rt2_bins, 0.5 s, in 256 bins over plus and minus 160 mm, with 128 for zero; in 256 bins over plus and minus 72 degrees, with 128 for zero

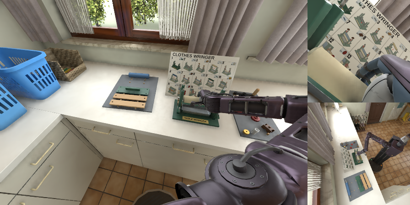R 397 -486 111, 26 -22 -94, 72 -61 34, 36, tips 12 14 105, 20 62 105, 6 62 106, -8 36 47, -18 35 43. Base. Head -28 46. Camera 122 -42 564, 61 -32 -72, -47 -88 0

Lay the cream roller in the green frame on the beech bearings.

0 128 127 120 128 128 126 190 128 128 128 128 128 128 128 128 128 128 128 128 128 128 128 128 128 128 128 128
